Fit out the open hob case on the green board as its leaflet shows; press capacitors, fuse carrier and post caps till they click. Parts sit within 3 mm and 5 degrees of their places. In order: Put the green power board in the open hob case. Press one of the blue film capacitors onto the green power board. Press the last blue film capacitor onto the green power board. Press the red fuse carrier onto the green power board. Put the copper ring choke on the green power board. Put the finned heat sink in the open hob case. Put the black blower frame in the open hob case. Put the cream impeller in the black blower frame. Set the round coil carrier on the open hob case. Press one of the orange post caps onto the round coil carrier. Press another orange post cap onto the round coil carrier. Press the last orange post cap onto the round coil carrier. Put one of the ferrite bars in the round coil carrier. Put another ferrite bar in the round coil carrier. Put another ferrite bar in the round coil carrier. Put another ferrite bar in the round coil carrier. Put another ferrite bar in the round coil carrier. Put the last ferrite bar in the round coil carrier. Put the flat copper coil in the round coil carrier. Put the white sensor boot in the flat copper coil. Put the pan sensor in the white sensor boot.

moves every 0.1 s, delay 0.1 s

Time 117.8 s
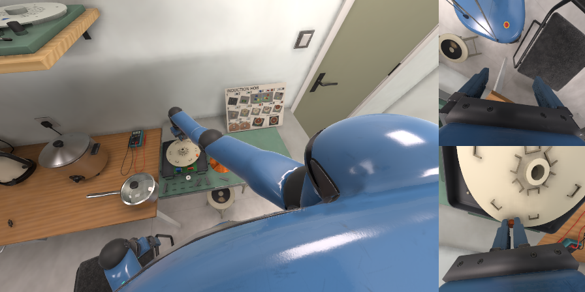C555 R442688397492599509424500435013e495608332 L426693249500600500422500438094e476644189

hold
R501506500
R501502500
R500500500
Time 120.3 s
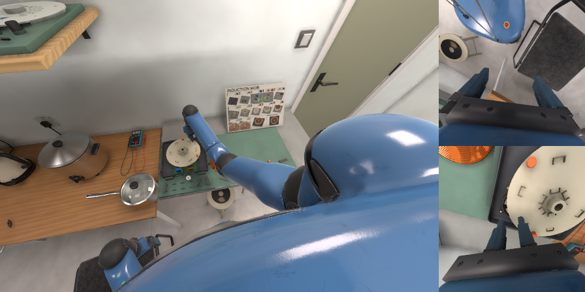C555 R466681390493599508423500436028e511631320 L426693248500600500422500438094e477643188

R554504486499500498500
R554505486499500498500
R554505486498500499500
R555504486498500499500
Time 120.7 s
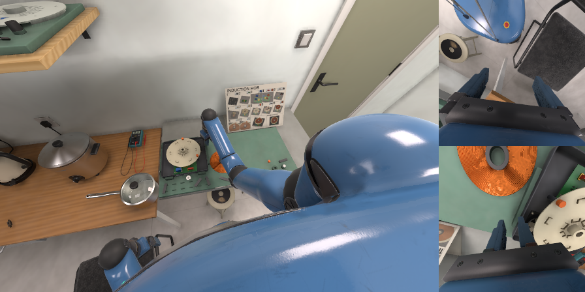C555 R493683383495600506424500435028e528643309 L426693248500600500422500438094e477643188

R554504486
R554504486499500498500
R554504487498500498500
R553504487
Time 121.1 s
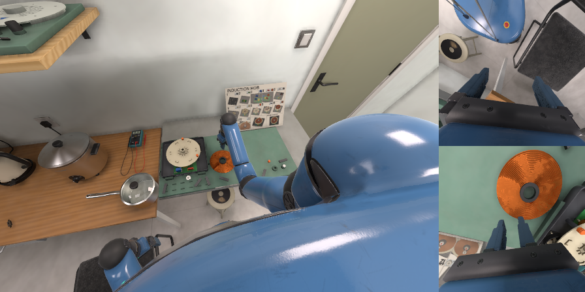C555 R516684378496600504424500435028e537648301 L426693248500600500422500438094e477643188

R554504487499500499500
R554504486499500498500
R554504486498500498500
R554503486
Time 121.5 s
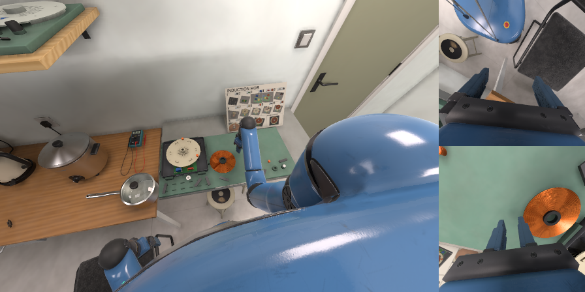C555 R540686372497600503424500435028e544651294 L426693248500600500422500438094e477643188

R553503487499500499500
R553504487499500498500
R553504487
R550503487499500499500
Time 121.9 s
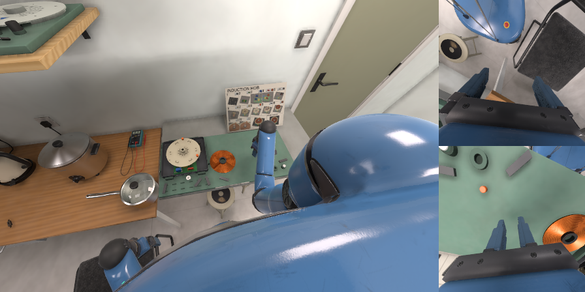C555 R563687366499600502424500435028e549652290 L426693248500600500422500438094e477643188

R545503488498500499500
R533502492
R521501495
R511501498500500498500
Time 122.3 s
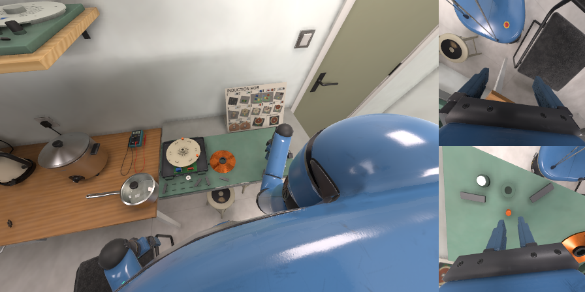C555 R577688362499600500424499435028e552652290 L426693248500600500422500438094e477643188

hold
hold
R500499500
hold
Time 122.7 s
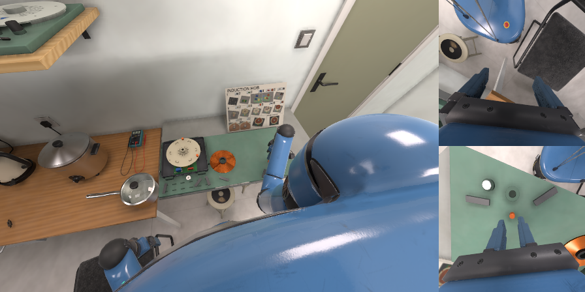C555 R579689362500600500424500435028e553652290 L426693248500600500422500438094e477643188

hold
R500505500
R500512500
R499520499
R499524499
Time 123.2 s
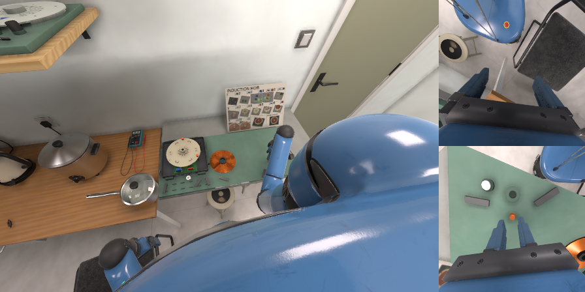C555 R579691362500600500424500435028e552652289 L426693248500600500422500438094e477643188

R500520499
R500513499
R500506500
hold
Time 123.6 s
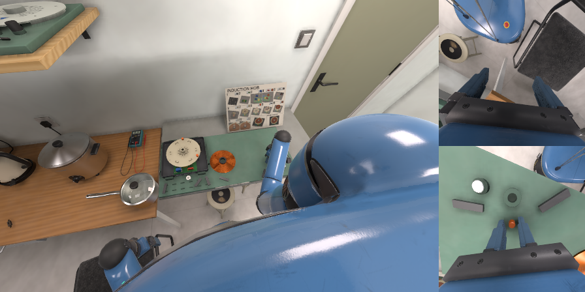C555 R579700361500600500424500435028e552652287 L426693248500600500422500438094e477643187

hold
R500500500500500500472
hold
hold
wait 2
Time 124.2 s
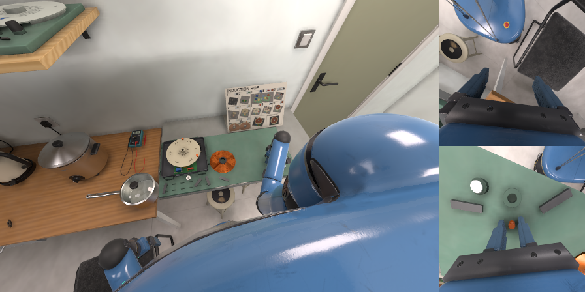C555 R579700362500600500424500435023e552652287 L426693248500600500422500438094e477643188

hold
hold
hold
R500493500
R497487500
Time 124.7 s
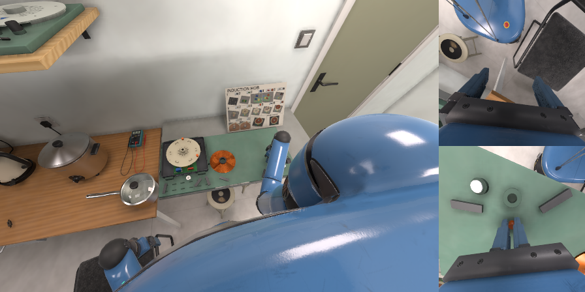C555 R579700361500600500424500435013e552652287 L426693248500600500422500438094e477643188

R484484500
R469483499
R457486498
R449490498
